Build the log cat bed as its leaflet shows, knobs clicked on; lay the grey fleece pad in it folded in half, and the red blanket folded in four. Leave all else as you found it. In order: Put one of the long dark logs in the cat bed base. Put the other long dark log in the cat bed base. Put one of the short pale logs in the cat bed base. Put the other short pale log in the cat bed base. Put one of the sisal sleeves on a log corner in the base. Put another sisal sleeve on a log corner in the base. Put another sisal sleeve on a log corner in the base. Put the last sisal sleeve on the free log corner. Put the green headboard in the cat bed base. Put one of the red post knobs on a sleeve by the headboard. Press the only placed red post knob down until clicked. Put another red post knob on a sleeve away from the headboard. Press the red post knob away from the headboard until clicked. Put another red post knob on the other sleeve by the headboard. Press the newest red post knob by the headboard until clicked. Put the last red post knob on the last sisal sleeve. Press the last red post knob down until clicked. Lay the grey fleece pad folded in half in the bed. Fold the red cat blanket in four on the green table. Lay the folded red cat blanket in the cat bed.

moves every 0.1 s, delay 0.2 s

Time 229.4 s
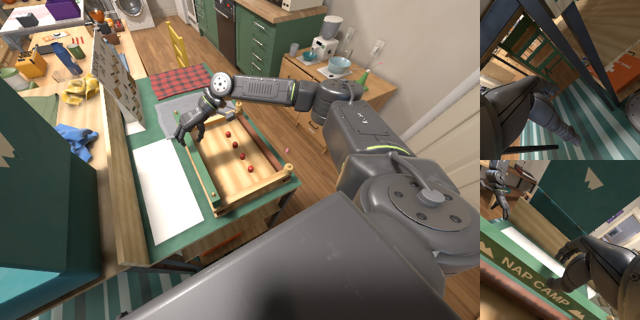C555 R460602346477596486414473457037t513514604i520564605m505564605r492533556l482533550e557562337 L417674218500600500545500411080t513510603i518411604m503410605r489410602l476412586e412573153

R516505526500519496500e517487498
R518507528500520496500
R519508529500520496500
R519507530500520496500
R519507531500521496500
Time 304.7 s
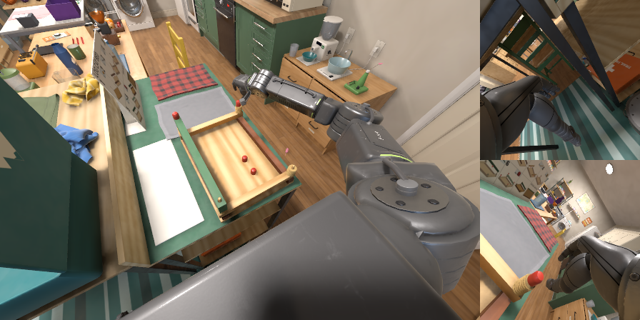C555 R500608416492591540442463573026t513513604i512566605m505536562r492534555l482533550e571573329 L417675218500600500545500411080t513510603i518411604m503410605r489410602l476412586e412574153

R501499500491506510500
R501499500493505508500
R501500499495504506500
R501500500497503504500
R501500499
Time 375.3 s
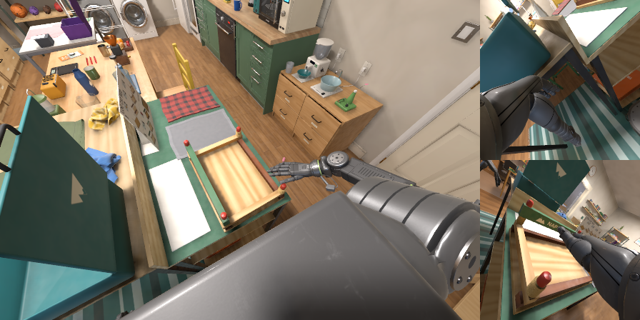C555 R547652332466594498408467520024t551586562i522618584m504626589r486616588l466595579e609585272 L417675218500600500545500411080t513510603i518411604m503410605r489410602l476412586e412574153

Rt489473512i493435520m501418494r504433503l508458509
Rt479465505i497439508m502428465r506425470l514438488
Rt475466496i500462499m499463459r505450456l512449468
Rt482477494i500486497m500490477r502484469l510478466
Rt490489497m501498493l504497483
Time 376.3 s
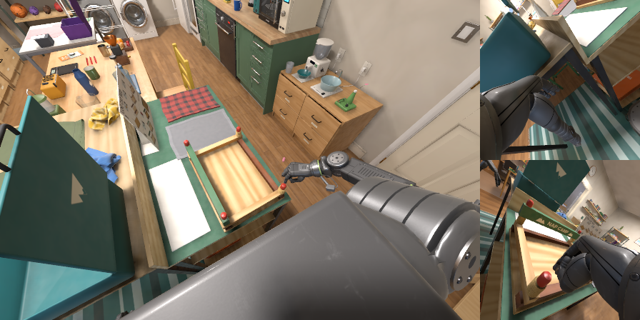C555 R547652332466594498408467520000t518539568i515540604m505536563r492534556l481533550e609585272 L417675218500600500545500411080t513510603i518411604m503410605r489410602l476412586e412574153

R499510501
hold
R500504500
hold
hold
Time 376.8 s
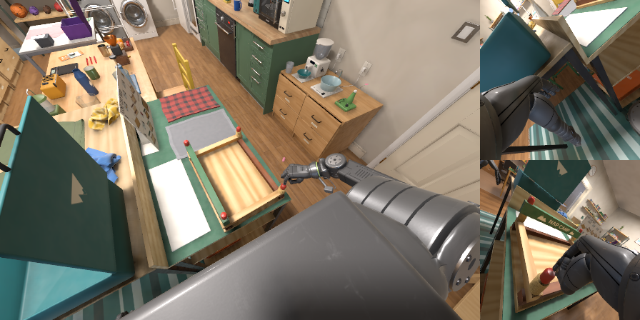C555 R546655332465594497408467520000t517537568i515539604m505536563r492534556l482533550e608587272 L417675218500600500545500411080t513510603i518411604m503410605r489410602l476412586e412574153

hold
R500503500
R500506500
R500509500
R500510501
R500511500i500501500
R500511500
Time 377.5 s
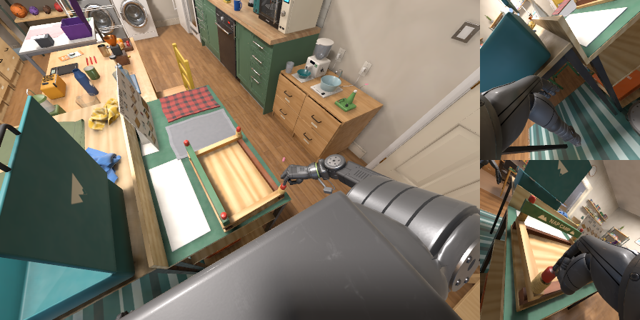C555 R546656332465594498408466520000t517537568i515540604m505536563r492534556l482533550e607588272 L417675218500600500545500411080t513510603i518411604m503410605r489410602l476412586e412574153

Ri500497499
Ri500498500
hold
hold
R500505501500500498500
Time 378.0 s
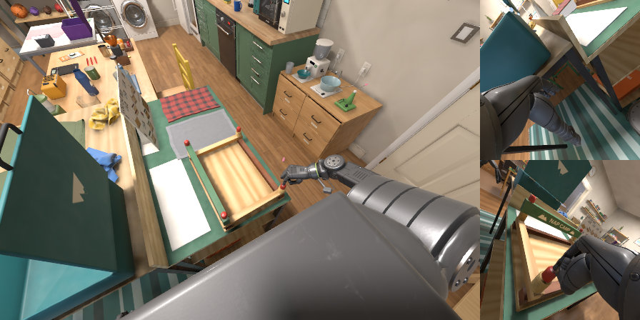C555 R546657333465594498408466520000t517537568i514541605m505536563r492534556l482533550e606589273 L417675219500600500545500411080t513510603i518411604m503410605r489410602l476412586e412574154

R500507501500500496500
R499507500500500494500
R499505500500501492500
R499503500501501489500
R499501500501500487500
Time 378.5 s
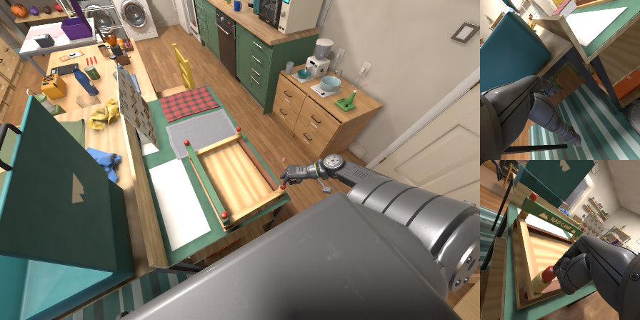C555 R546657332469595498407470520000t517537568i514540605m505536563r492534556l482533550e607588273 L417675219500600500545500411080t513510603i518411604m503410605r489410602l476412586e412574154

R498500500501500486500
R498498500501500486500
R498497500501500487500
R498497500501500489500e505467527
R498497500501500493500
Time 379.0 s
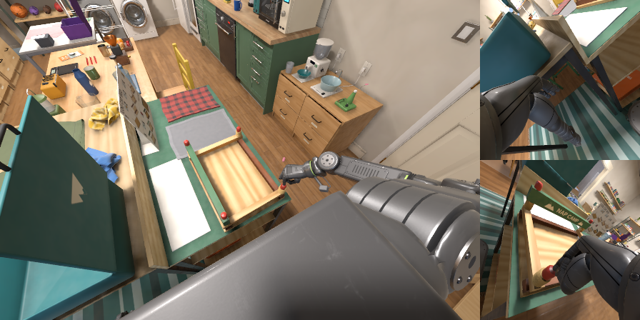C555 R546656332488599500403488520000t517537568i514540605m505536563r492534556l482533550e611578279 L417675218500600500545500411080t513510603i518411604m503410605r489410602l476412586e412574153

R498498499500500495500i500501500
hold
R499501500i500501500
Ri500499500
Ri500498500
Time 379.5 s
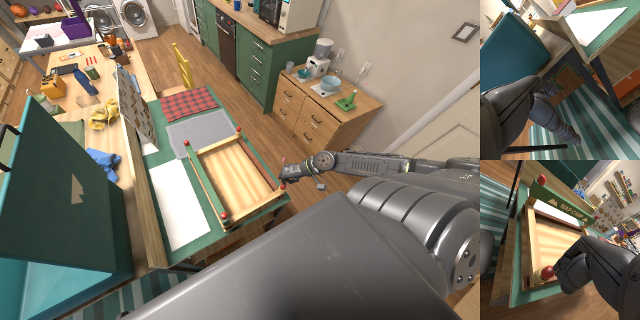C555 R546655331497600500402497520000t517537568i515540604m505536563r492534556l482533550e612570287 L417675218500600500545500411080t513510603i518411604m503410605r489410602l476412586e412574153

Ri500499500
Ri500501500
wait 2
R499502501
Ri500501501
hold
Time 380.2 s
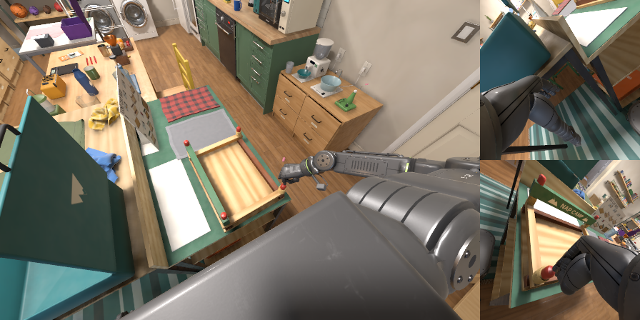C555 R546655331497600500402497520000t517537568i515538604m505536563r492534556l482533550e612570287 L417675218500600500545500411080t513510603i518411604m503410605r489410602l476412586e412574153

R500502501
hold
hold
hold
Rt500500501i499503501
Rt499498515i499515504m499501510
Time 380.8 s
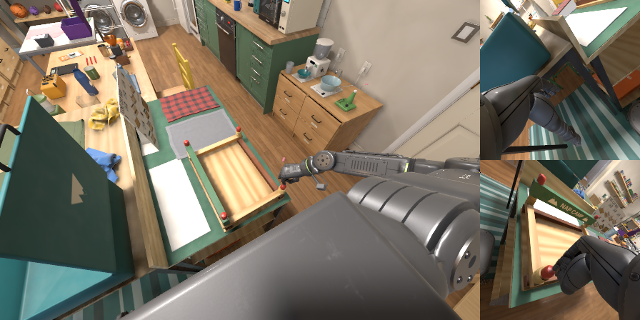C555 R546655332497600500402497520000t517537568i515540604m505536563r492534556l482533550e612570287 L417675218500600500545500411080t513510603i518411604m503410605r489410602l476412586e412574153

Rt497484532i501531504m499509527
Rt496464534i503540500m499534539
Rt497456520i504534496m501550530
Rt498469506i505520496m501539515l501500500
Rt499483498m501524502
hold
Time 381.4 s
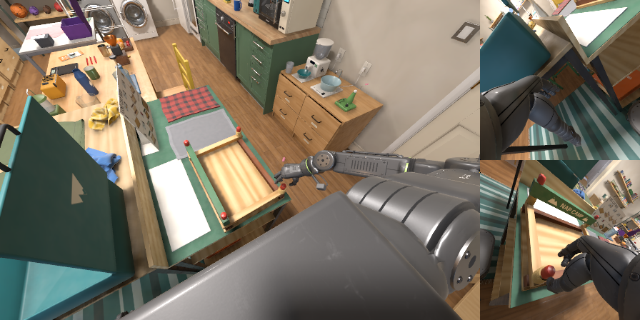C555 R546655332497600500402497520054t513506605i517580607m504565603r492534556l481533550e612570287 L417675218500600500545500411080t513510603i518411604m503410605r489410602l476412586e412574153

hold
R499503500t500504501i500498501m500498500
R499504500501500500500t500511501i500492500m500492500
R499505500t500516501i500488500m500488500
R499506500i500489500m500488500
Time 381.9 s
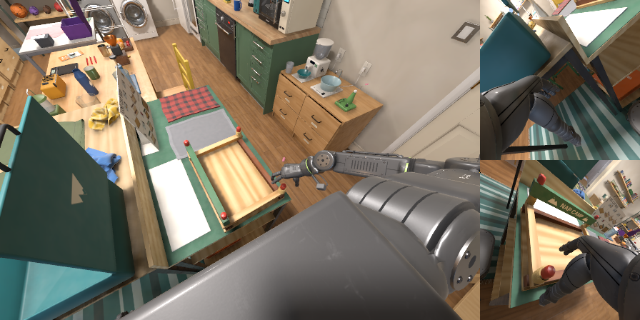C555 R546655332497600500402497520080t512491603i520588605m505589605r492534556l482533550e612570287 L417675218500600500545500411080t513510603i518411604m503410605r489410602l476412586e412574153

R499506500t500511500i500489500m500488500
R500505500i500488500m500488500
R500504500500500501500t500507500i500490500m500489500
Rt500505500i500495500m500495500
Ri500498500m500497500
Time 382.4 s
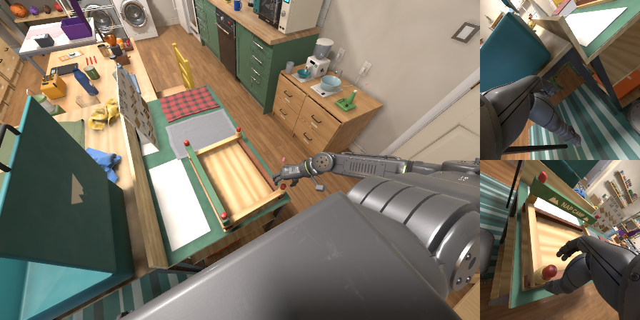C555 R546657332497600501402497520047t513510605i520569605m505570605r492534556l482533550e612572286 L417675218500600500545500411080t513510603i518411604m503410605r489410602l476412586e412574153

Rt500501500i500498500
Rt500505499i500496499m500496499r500500499l500500499
Rt500501500i500499500m500499500r501500500l501500500
R499502500i500501500r500500501l500500501
R499504500r500500501l500500501
R499506500
R500508500
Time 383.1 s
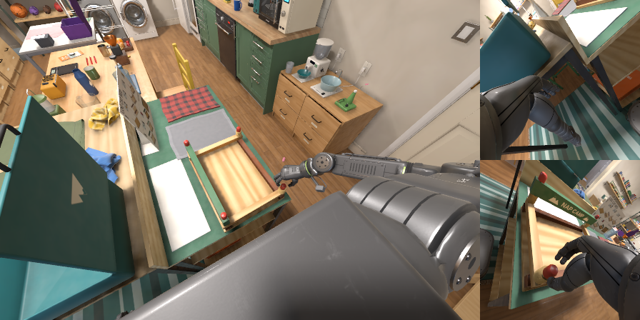C555 R546657331496600501402496520034t512516604i520562605m505562605r492534556l482533550e612573286 L417675218500600500545500411080t513510603i518411604m503410605r489410602l476412586e412574153

R500508500
R500508501
R500507501
R500508500
R500507500
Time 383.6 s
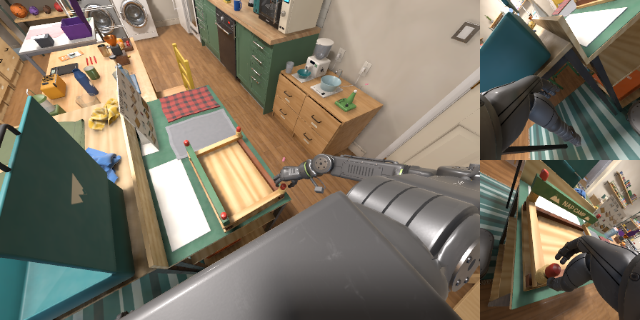C555 R546659332496600501402496520035t512515605i520563605m505563605r492534556l482533551e611575285 L417675218500600500545500411080t513510603i518411604m503410605r489410602l476412586e412574153

hold
hold
hold
Rt500504500i500497500m500497500
Rt500506500i500495500m500495500
Rm500495500
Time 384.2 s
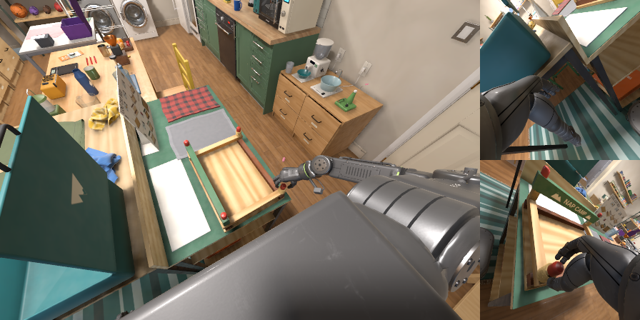C555 R546661332496600501402496520035t512515605i520563605m505563605r492534556l482533551e610577284 L417675218500600500545500411080t513510603i518411604m503410605r489410602l476412586e412574153

Rt500505500i500495500m500495500
Rt500505500i500495500m500495500
Ri500495500m500495500
Rt500499500i500495500m500495500
Ri500497500m500495500
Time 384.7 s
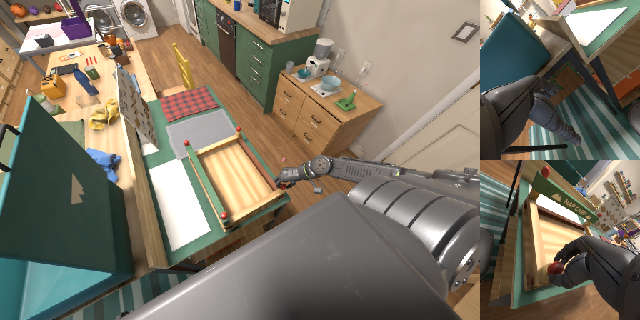C555 R546661332496600501402496520020t512522605i520555605m505555605r492534556l482533551e610577284 L417675218500600500545500411080t513510603i518411604m503410605r489410602l476412586e412574153

Rt500505499i500499499m500499499r500500499l500500499
Rt501511498i499497499m500497498r500500498l500500498
Rt501515496i499494498m500495497r500500497l501500498
Rt502515496i499493498m500494497l501500498
Rm500493497r500500498l501500498
Rr500500498l501500498
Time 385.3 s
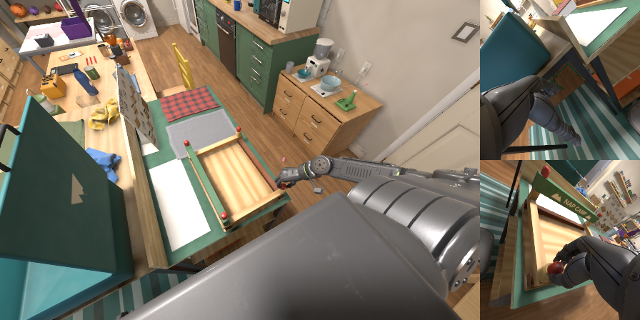C555 R546661332496600501402496520017t512523605i520553605m505552605r492534554l482533549e610577284 L417675218500600500545500411080t513510603i518411604m503410605r489410602l476412586e412574153

Ri499493498r500500498l500500498
Rr500500498l500500498
hold
Rr500500498l500500498
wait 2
Rm500494498r500501498l500501499
hold
R500500499
hold
Rr499501499l500501499
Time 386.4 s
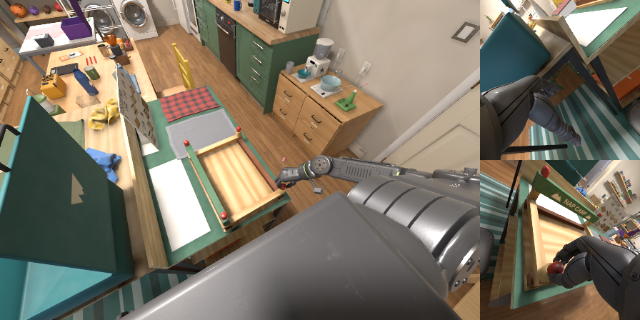C555 R546661332496600501402496520016t512524605i520553605m506552605r492534548l482534544e610577284 L417675218500600500545500411080t513510603i518411604m503410605r489410602l476412586e412574153

hold
hold
hold
R499499500
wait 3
R500498499
hold
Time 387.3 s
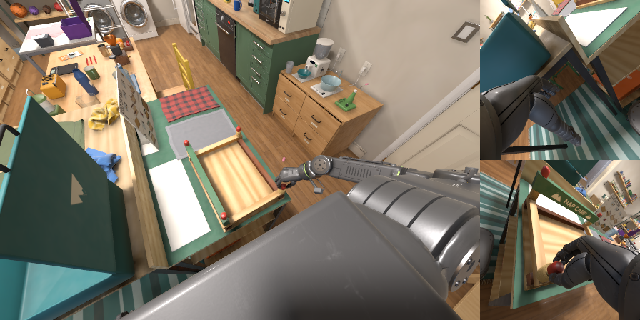C555 R546661331496600501402496520016t512524605i520553605m506552605r491535547l482535543e610577284 L417675218500600500545500411080t513510603i518411604m503410605r489410602l476412586e412574153

hold
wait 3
R499501499
hold
hold
hold
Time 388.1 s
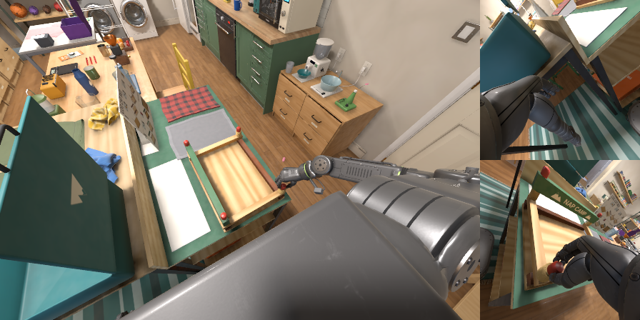C555 R546661331496600501402496520016t512524605i520553605m506552606r491535547l482535543e610577284 L417675218500600500545500411080t513510603i518411604m503410605r489410602l476412586e412574153

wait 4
Rt502510497i499495498m499495498r500501500
Rt501503500i500498500m500499500r500501500
Rt500499500i500501500m500501500r500499500
Rt500499500i500502500m501502500r500499500
Rt500499500i500502500m500502500
Rt500498500i500503500m500502500
Rt501494500i500506500m500507500r500500501l500500501
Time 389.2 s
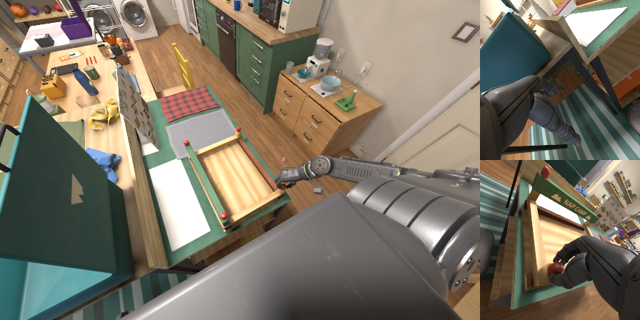C555 R546661331496600501402496520020t512521605i520555605m506554606r491535547l482535543e610577284 L417675218500600500545500411080t513510603i518411604m503410605r489410602l476412586e412574153

R500502501t501489500i500511500m500512500l500499504
Rt501486500i500515500m500516500r500499505l500499503
Rt500490500r500499504l501498503
Rm500506499l501499504
Rr500500502
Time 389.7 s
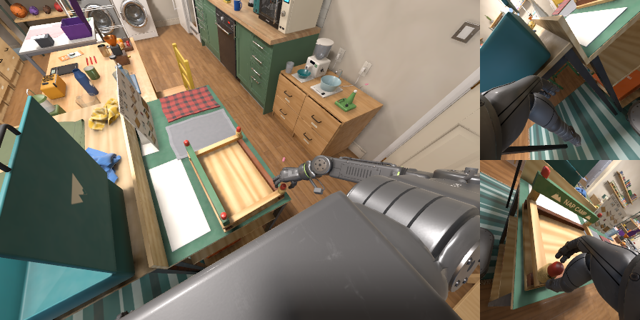C555 R546661331496600501402496520046t513509605i520569606m506569606r492534550l481534546e610577284 L417675218500600500545500411080t513510603i518411604m503410605r489410602l476412586e412574153

hold
Rr500500502
Rl500500501
Rr500500502
R500500500
R500495500
R500490500
R499486500
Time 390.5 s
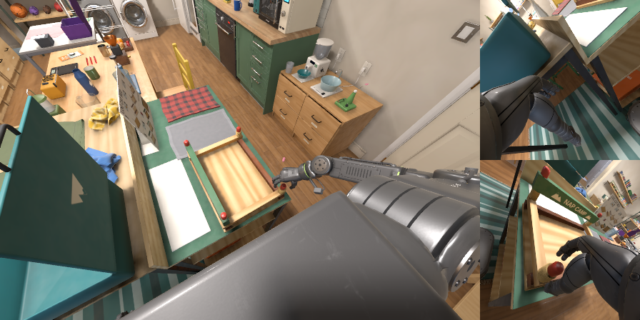C555 R546661331496600501402496520053t512506605i520572605m506572605r492534555l482533550e610577284 L417675218500600500545500411080t513510603i518411604m503410605r489410602l476412586e412574153

R499484500
R499482500
R498482500
R498485500500502499500
R497488499500505500500e504486499
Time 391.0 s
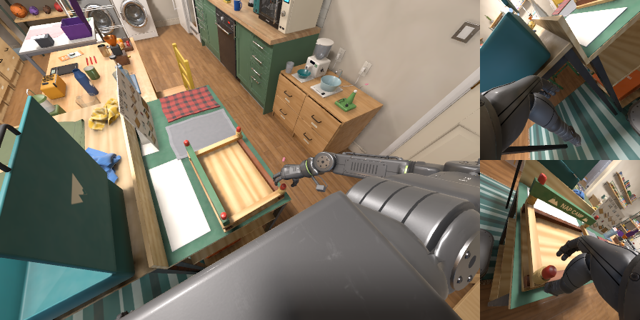C555 R546655331496600501402496520053t512506605i520572605m506572605r492534555l482533550e612570286 L417675218500600500545500411080t513510603i518411604m503410605r489410602l476412586e412574153

R496489499500509500500e505493491
R495488499500512500500e505503481
R494486498500515500500e505510473
R493484498500517500500e504519464
R493483498500519500500e501526459
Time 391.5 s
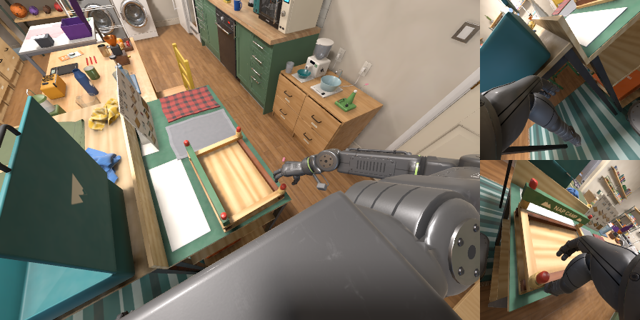C555 R545649331497600501404497529053t512506605i520572605m506572605r492534555l482533550e614566284 L417675218500600500545500411080t513510603i518411604m503410605r489410602l476412586e412574153

R492482498501520500500
R492482498501520500500
R492482498501520500500
R493483498500519500500
R493485498500517500500
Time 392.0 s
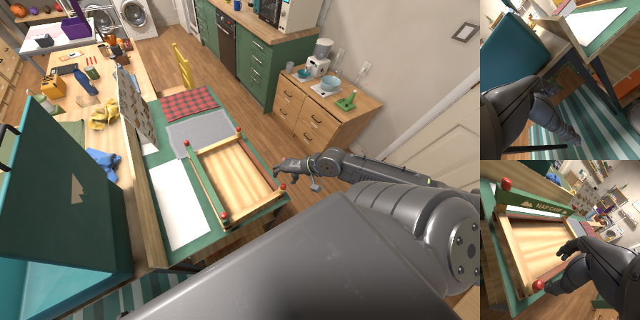C555 R542641330497600502415497553053t512506605i520572605m506572605r492534555l482533550e614576269 L417675218500600500545500411080t513510603i518411604m503410605r489410602l476412586e412574153

R494487498500514500500
R495490499500511500500
R496493500500508500500
R497496500500506500500
hold
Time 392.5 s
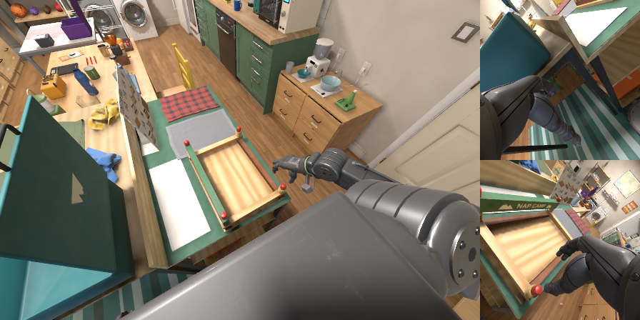C555 R539634329498600503430496572053t512506605i520572605m506572605r492534555l482533550e610585260 L417675218500600500545500411080t513510603i518411604m503410605r489410602l476412586e412574153

hold
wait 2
Ri499501500
Rt500496500i499505501m499503501r500500503l501500501
Rt500490500i498511501m499509501r499502524l502497512
Rt500486498i498512499m498514500r498526544l499510534
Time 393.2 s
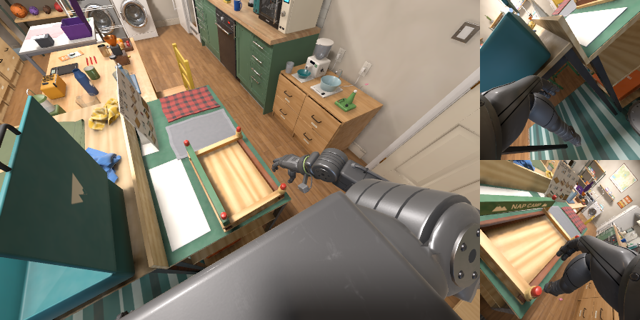C555 R538632329498600503434496575054t512506605i520573606m506572605r492534555l482533550e608587259 L417675218500600500545500411080t513510603i518411604m503410605r489410602l476412586e412574153

Rt500488498i498510498m498514499r496552541l494537539
Rr499549522l493555522
Rr500528504l493544502
Ri500502499r501514498l500520495
Rl501508496
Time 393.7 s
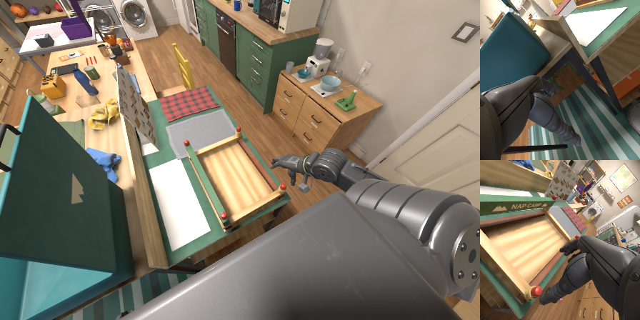C555 R538632329498600503434496575080t512490603i517588605m503589605r489581604l477574592e608587259 L417675218500600500545500411080t513510603i518411604m503410605r489410602l476412586e412574153

Rr500505499
B499495500
B498487500
B497478500
B496469499
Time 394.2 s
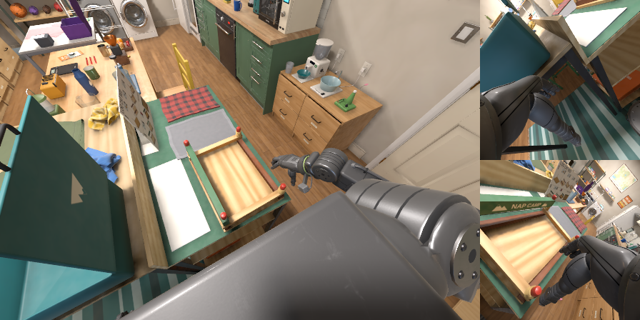C555 R539632329499600503434497575080t512490603i517585605m503589605r490590602l477588586e609587259 L417675219500600500545500411080t513510603i518411604m503410605r489410602l476412586e413574153

B495461499
B494453499
B494447499
B493442499
B492439499
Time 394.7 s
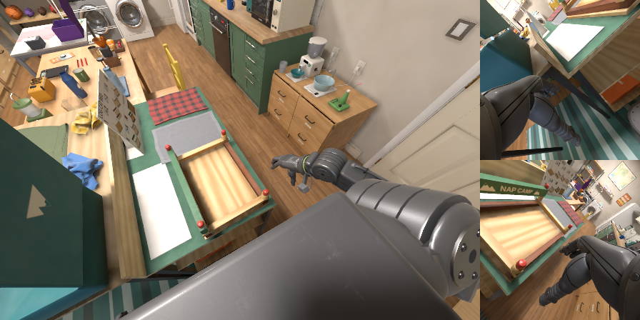C556 R535633327497600503434496575080t512490603i517585605m503589605r490590602l477588586e598586255 L412673216499600499545500411080t513510603i518411604m503410605r489410602l476412586e402573148

B491436499
B491434499
B491434499
R502506501 B492435498
B492437498
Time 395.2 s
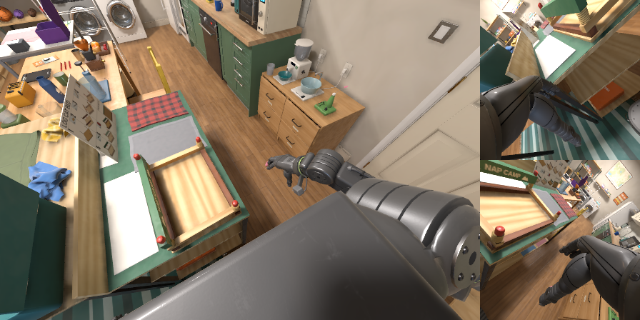C556 R532631326498600504434496575080t512490603i517586605m503589605r490590602l477588586e598588256 L410674215500600500545499411080t513510603i518411604m503410605r489410602l476412586e402571149

B493441499
B493447500
R491502496 B494453499
B495461499
R503502502499499500500 L505498502 B496470499
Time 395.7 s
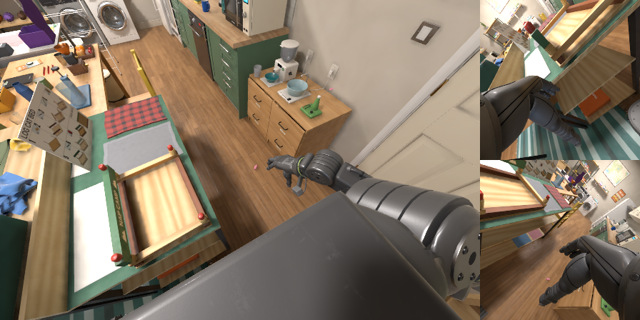C556 R531631325498600504434496575080t512490603i517586605m503589605r490590602l477588586e597588255 L409674214500600499546499411080t513510603i518411604m503410605r489410602l476412586e402571148

R513505507 B497478500
R513504508 B498485500
hold
R496497499501501500500 B500496504
B500495511
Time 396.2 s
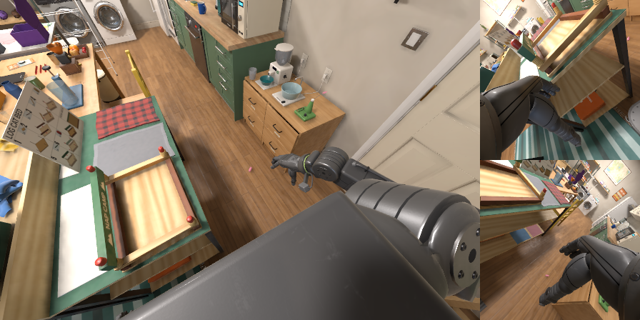C555 R538632329498600502434497575080t512490603i517586605m503589605r490590602l477588586e606584259 L416673218499600500545500411080t513510603i518411604m503410605r489410602l476412586e409572152

L497501498 B500491518
R503501502500500500500 B500487525
B501482532
B501478538
R501501501 B501475544
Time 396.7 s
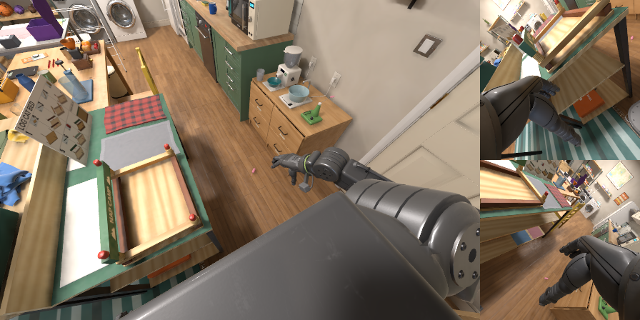C555 R539631329498600504434496575080t512490603i517586605m503589605r490590602l477588586e610585258 L418674219500600500545500411080t513510603i518411604m503410605r489410602l476412586e411572155

B501472550
B501469557
B502467562
B502464566
B503461570
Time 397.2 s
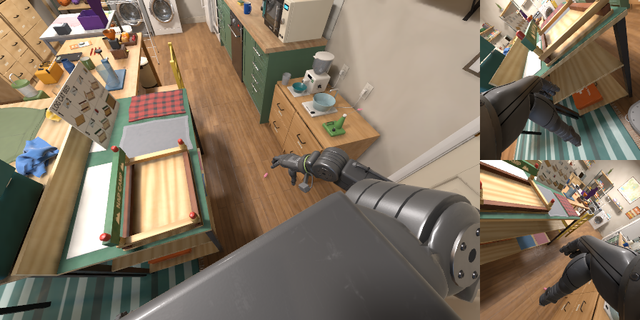C555 R539631329498600503434496575080t512490603i517587605m503589605r490590602l477588586e608585256 L417674219500600500545500411080t513510603i518411604m503410605r489410602l476412586e409571155

B503459575
B503457579
B503456581
B503454583
B504453585
